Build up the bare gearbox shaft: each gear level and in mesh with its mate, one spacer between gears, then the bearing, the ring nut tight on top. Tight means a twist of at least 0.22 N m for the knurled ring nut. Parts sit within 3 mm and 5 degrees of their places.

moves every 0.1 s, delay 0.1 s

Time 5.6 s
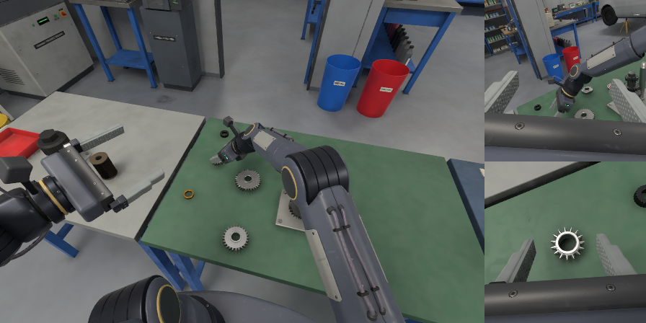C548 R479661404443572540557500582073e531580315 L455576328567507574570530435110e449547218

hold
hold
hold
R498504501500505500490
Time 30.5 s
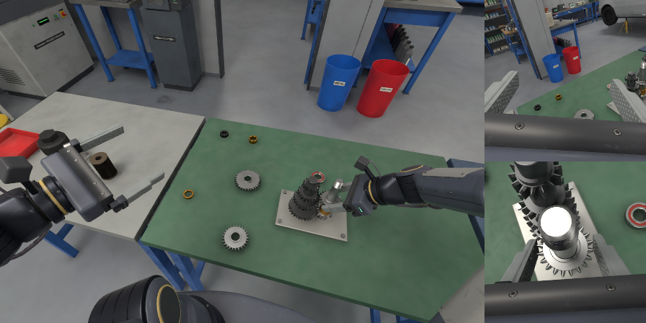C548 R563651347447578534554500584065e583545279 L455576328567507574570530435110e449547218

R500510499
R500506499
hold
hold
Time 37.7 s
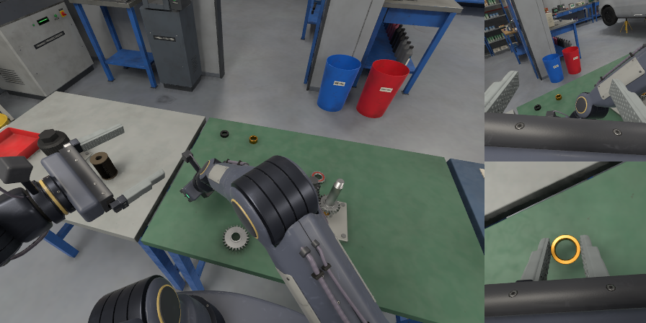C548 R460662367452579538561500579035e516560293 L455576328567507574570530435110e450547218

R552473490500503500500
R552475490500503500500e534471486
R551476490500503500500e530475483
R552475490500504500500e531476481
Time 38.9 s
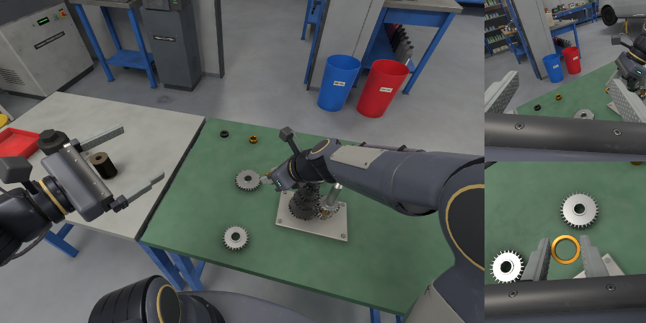C548 R524630355457578545573500569035e555534267 L455576328567507574570530435110e449547218

R553476490499504499500
R553479490500504499500
R554483490500504500500
R549491491500503500500
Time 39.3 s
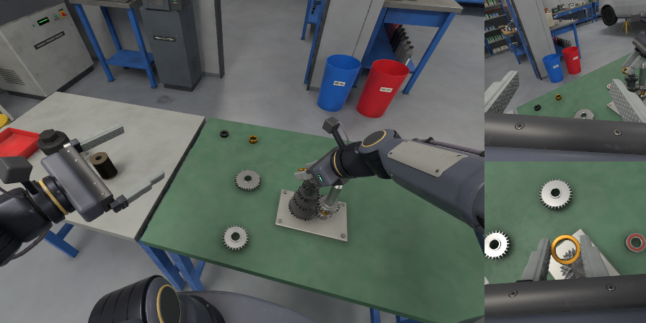C548 R543621351460579547576500565035e562532259 L455576328567507574570530435110e449547218

R542496492500502499500
R531499494500502499500
R522500496
R512501498500501500500
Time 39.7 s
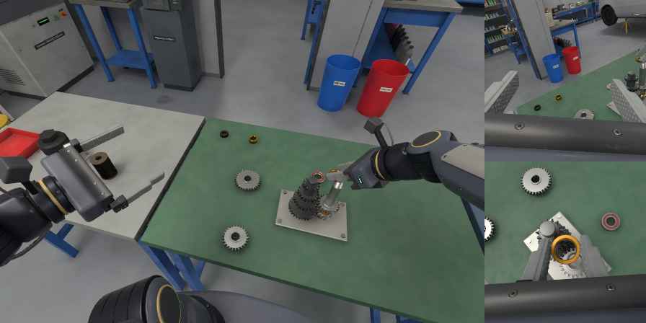C548 R562619347462579548579500562035e570532254 L455576328567507574570530435110e449547218

R504500499
hold
hold
hold
hold
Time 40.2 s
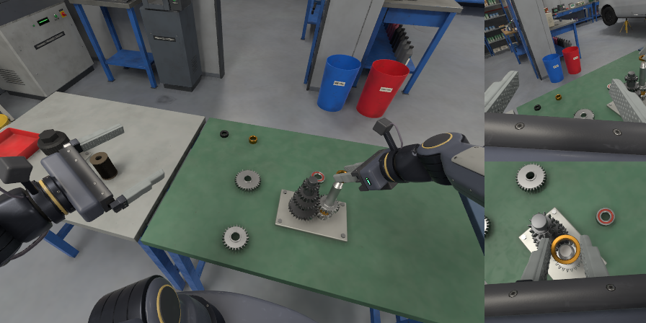C548 R564619347462579549579500561035e570532254 L455576328567507574570530435110e449547218

R498500500
hold
hold
hold
R500506499
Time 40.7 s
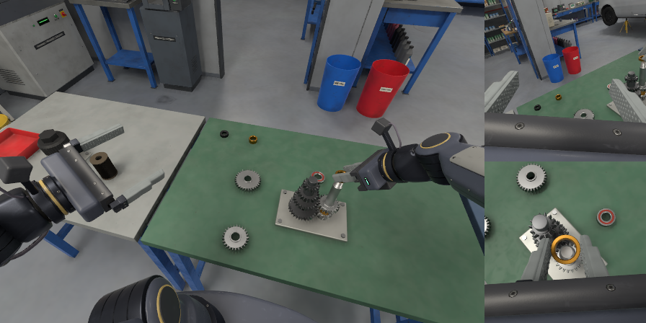C548 R564619347462579549579500562035e570532254 L455576328567507574570530435110e449547218

R501512499e496501509
R501516499
R500517500
R500519499
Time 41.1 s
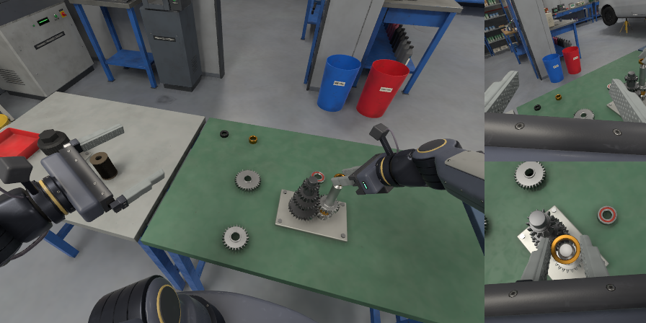C548 R564625347462579549579500562035e569533258 L455576328567507574570530435110e449547218

R500521499
R500526499
R500533499
R500535500
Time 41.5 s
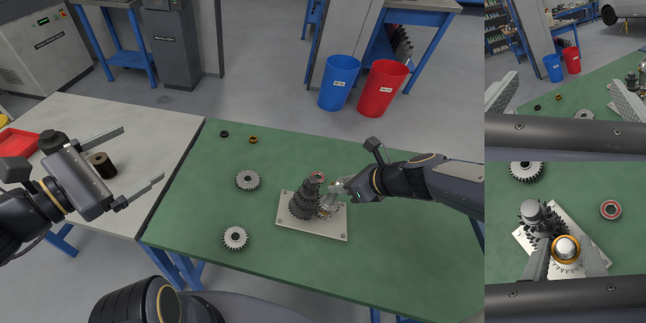C548 R564633347462579549579500561035e569534264 L455576328567507574570530435110e449547218

R500533500
R500524499
R500516499
R500508499
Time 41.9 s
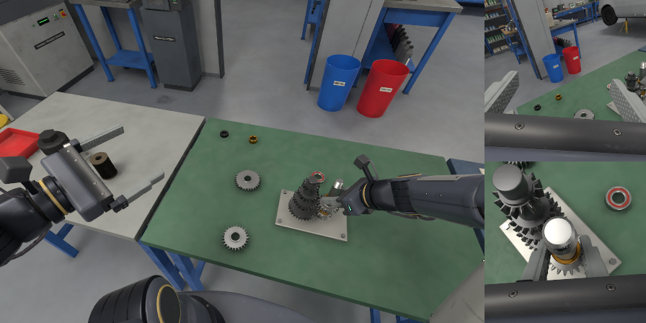C548 R564648347462579549579500561035e572539275 L455576328567507574570530435110e449547218

hold
R500500499
hold
R500500499500500500510
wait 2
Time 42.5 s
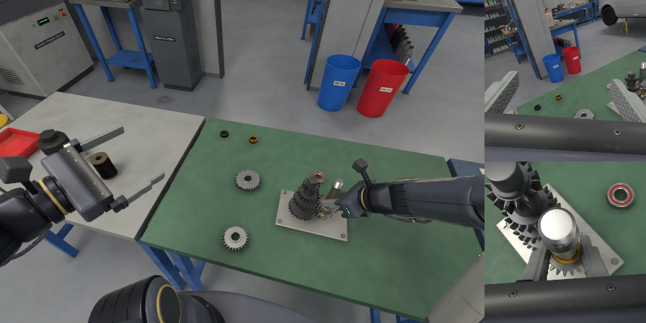C548 R564649347462579549579500561035e573539275 L455576328567507574570530435110e449547218

hold
R501498499
R505491493
R510482485
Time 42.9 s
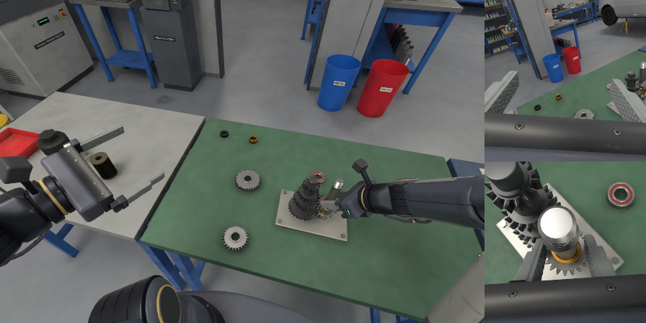C548 R564649347462579549579500561045e572539275 L455576328567507574570530435110e449547218

R511475475500499500500
R506474468499496500500
R491484465499491499500
R473498466499486499540
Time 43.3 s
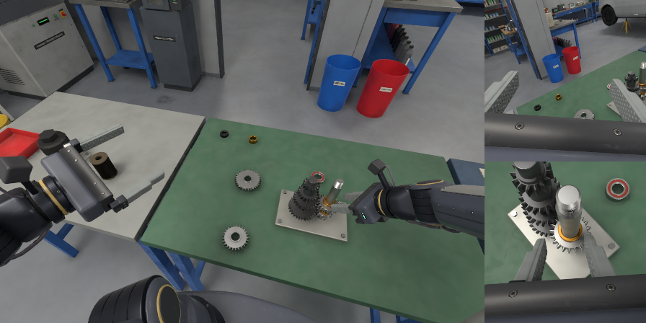C548 R567639336460579547576500564045e575534257 L455576328567507574570530435110e449547218

R459508473498483498540
R453512480498483498540
R450515486498484499540e485500517
R451515491499486499540e482501523
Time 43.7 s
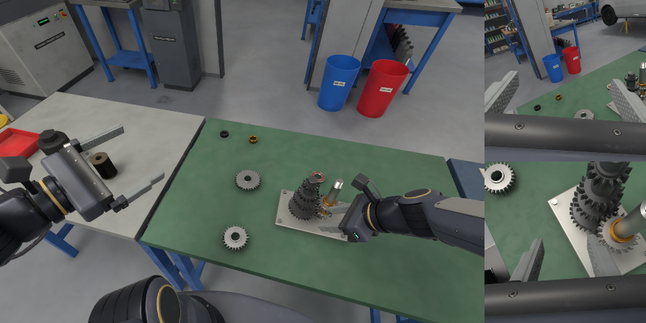C548 R550642325453581535559500581066e572534258 L455576328567507574570530435110e449547218

R449516496499487499530
R449517498499489499500
R451517501500490499500
R452517503500489499500
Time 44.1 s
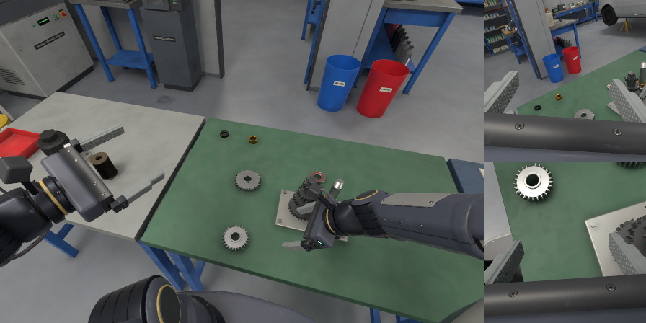C548 R528650324449582525544500590103e563535270 L455576328566507574570530435110e449547218

R452517504500488499500
R454516504500489499500
R459514504500490500500
R466511503500491500500
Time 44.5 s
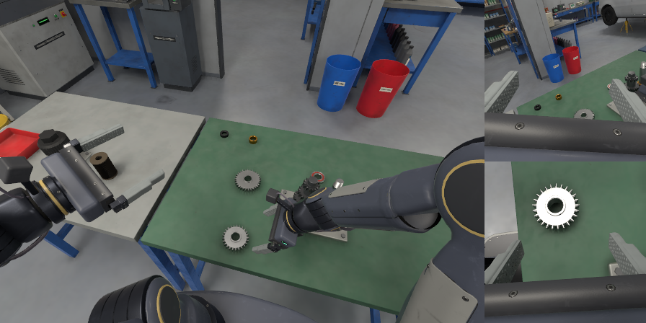C548 R509657325447584516528500596103e553540282 L455576328566507574570530435110e449547218

R474509503500493500500
R482506501500495500500
R492502500
R498500500
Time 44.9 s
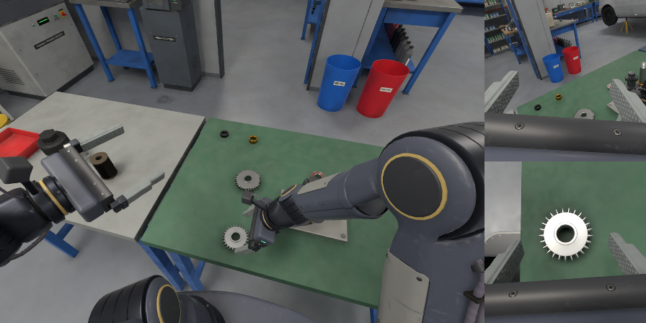C548 R499661327447584511520500598103e547543286 L455576328566507574570530435110e449547218

R500499500500500500500
hold
R501500499
R501500499
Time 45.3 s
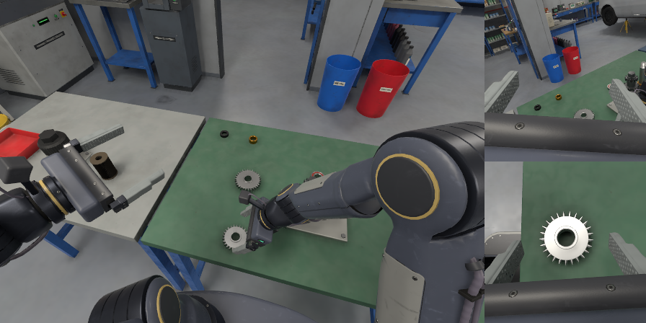C548 R498661327446584510519500598103e547543286 L455576328567507574570530435110e449547218

R500501499500500500490
R496507500500501500500
R492514502500502500500
R491519502500502500500e494513517
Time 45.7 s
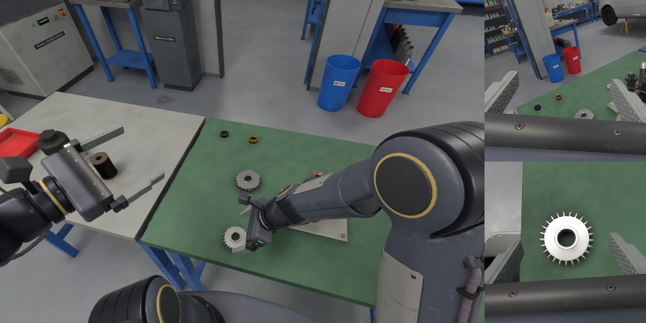C548 R497663327447584511520500598093e546545290 L455576328567507574570530435110e449547218

R492520501500502500500
R495518500
R498515500
R500508500
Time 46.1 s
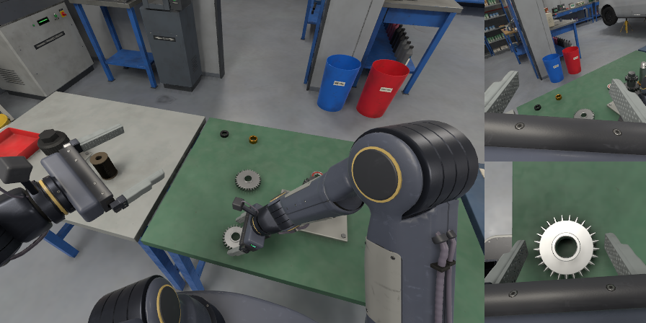C548 R494670328447584512522500598093e545550295 L455576328567507574570530435110e449547218

hold
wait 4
R501499499
hold
hold
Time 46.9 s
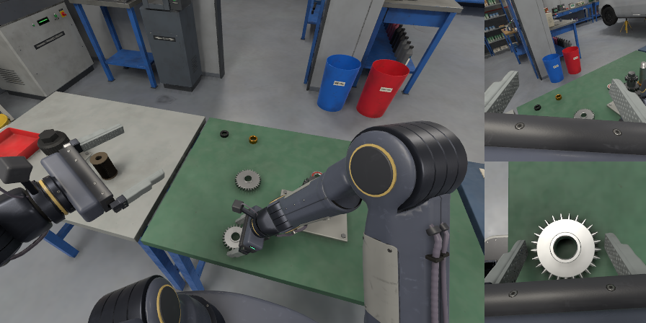C548 R494672328447584512522500598093e546551297 L455576328567507574570530435110e449547218

R501500500
hold
R501500499500500500460
R501499499500500500460
R500499499500500500460
hold
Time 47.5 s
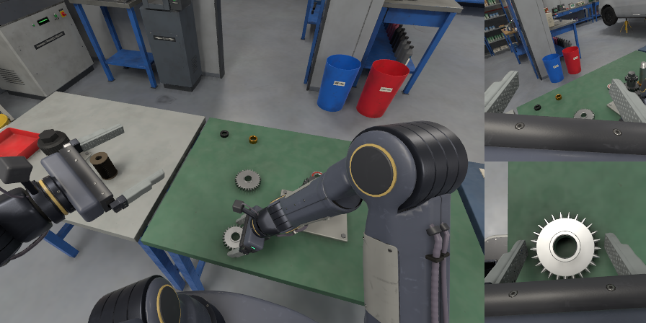C548 R494672328447584512522500598088e546551297 L455576328567507574570530435110e449547218

R500500499501500500460
R501500499501500500490
R501498500500500500490
R503487500500500500490
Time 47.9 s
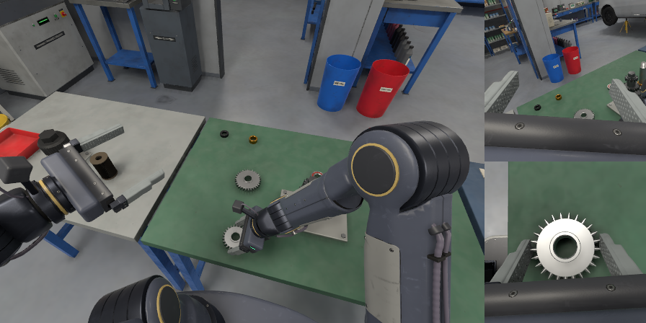C548 R494672328447584512522500598080e546551297 L455576328567507574570530435110e449547218

R505473501
R515462503500505500500
R526457507500510500500
R533456509500512501500
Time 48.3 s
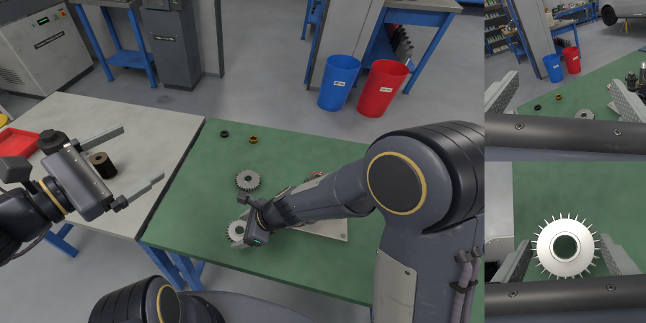C548 R501658330448584516529500596080e547542284 L455576328567507574570530435110e449547218

R535457509500512501500
R536457510500512500500
R535458510500511500500
R536458510501512500500
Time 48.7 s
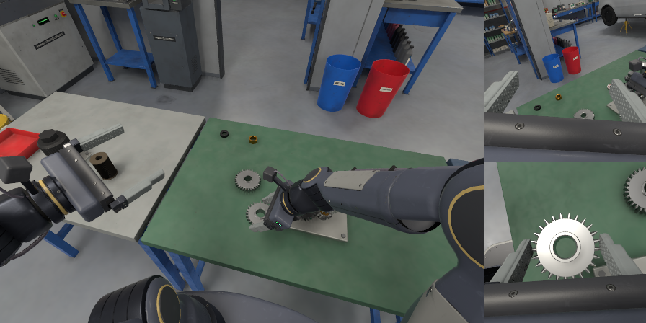C548 R513643333451584523543500590080e552535271 L455576328567507574570530435110e449547218

R537458511501512500500
R538459511500512500500
R540461511500511500500
R543464512500512500500e512498480
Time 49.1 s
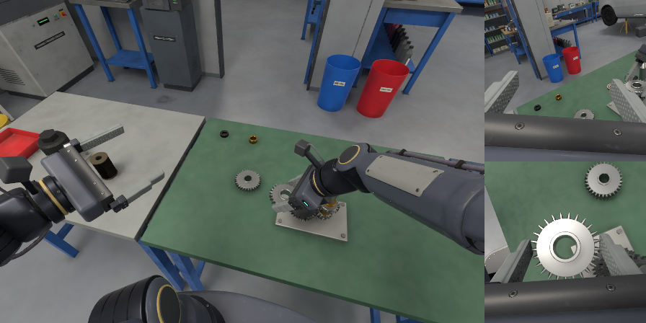C548 R531624338456584532559500581080e560531254 L455576328567507574570530435110e449547218

R546470513501513500500
R549478514501514500500
R551486514500514500500
R547497513500513500500
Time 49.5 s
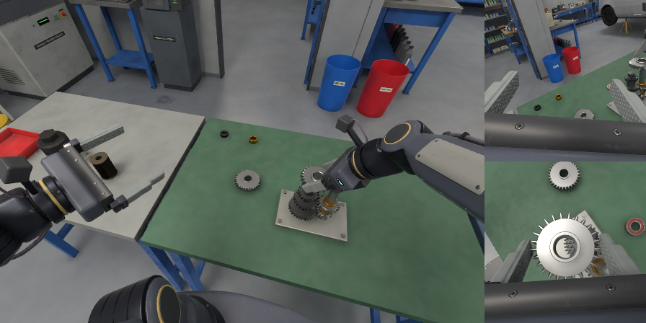C548 R548616342462584539572500569080e563531250 L455576328567507574570530435110e449547218

R538506510500510500500
R526510507501507499500
R517509504501505499500
R508505501
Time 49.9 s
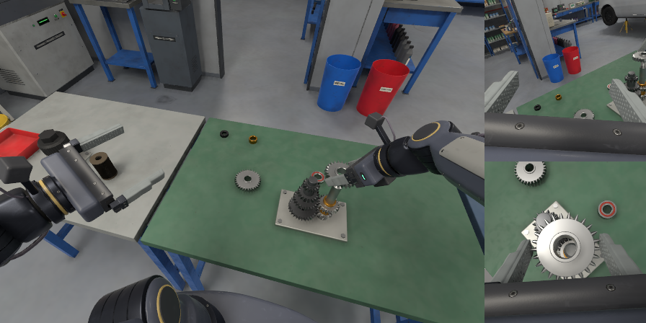C548 R564619347468584544581500558080e564532255 L455576328567507574570530435110e449547218

hold
hold
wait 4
R499499499
hold
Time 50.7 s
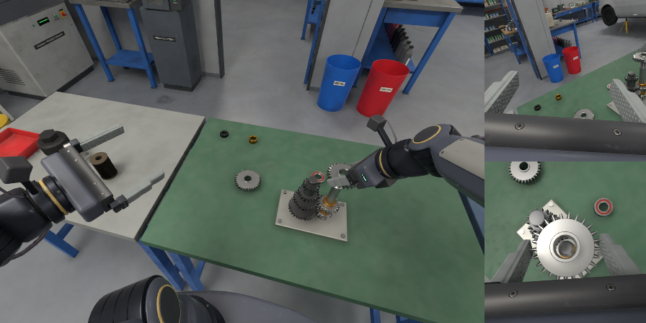C548 R564620347469584544581500558080e564532255 L455576328567507574570530435110e449547218

hold
R500498500
R500499500
R500505499
R501512499
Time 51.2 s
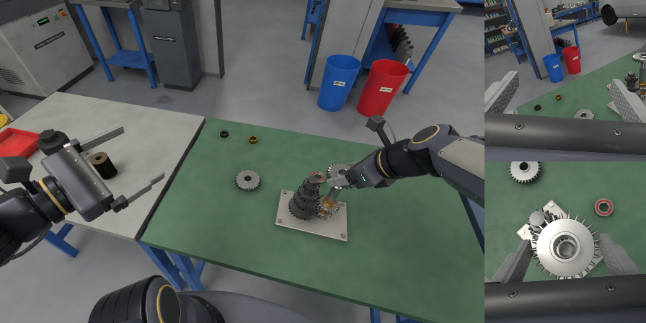C548 R564621347469584544581500558080e564532256 L455576328567507574570530435110e449547218

R501516499
R500518499
R500521499
R501524499
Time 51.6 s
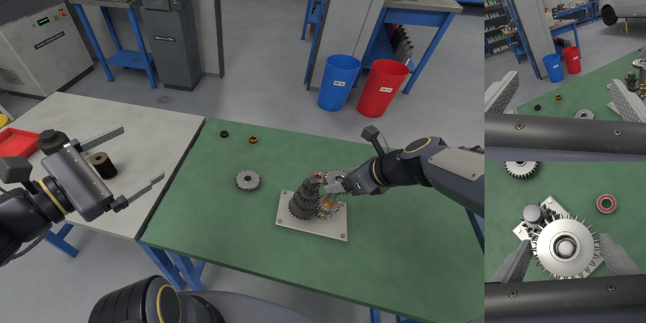C548 R564628347469584544581500558080e564532259 L455576328567507574570530435110e449547218

R500530499500500501500
R500532499
R500526499
R500517499
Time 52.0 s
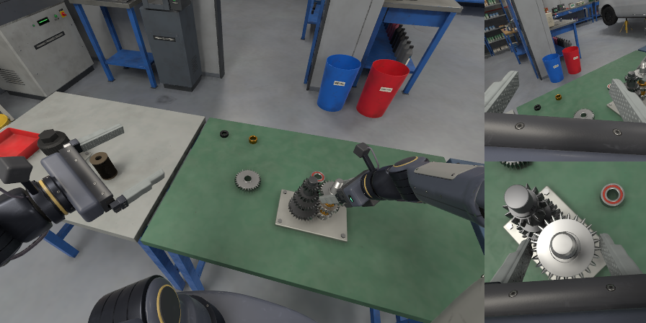C548 R564642347468584544582500558080e566536270 L455576328567507574570530435110e449547218

R500512499
R500510499
R500505499
hold
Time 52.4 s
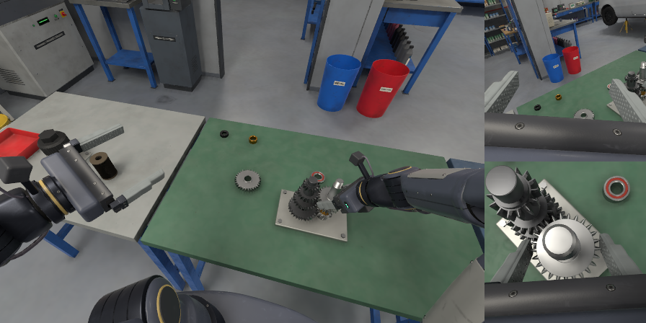C548 R564646347468584545582500558080e567537273 L455576328567507574570530435110e449547218

hold
R500500499500500500510
hold
hold
hold
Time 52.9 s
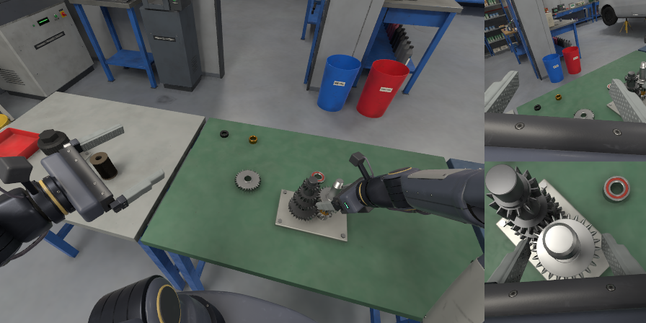C548 R564646347468584545582500558090e568537273 L455576328567507574570530435110e449547218

R501499498 L501501501500500500460
R505491492 L505507509498500501460
R511481485 L510515519496499502460
R520475479500502500500e503490468 L515523528494498502460
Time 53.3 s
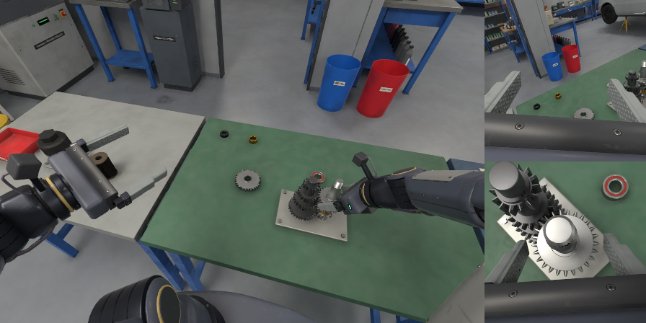C548 R566644345468584545582500558090e568536271 L456578331566509574569529434098e448546219

R527474477500505500500 L519528535492498503467
R530480482500510500500 L521530538491498503500
R533485486501516501500 L522532541491497503500
R534490489501518501500 L520532540492497503500
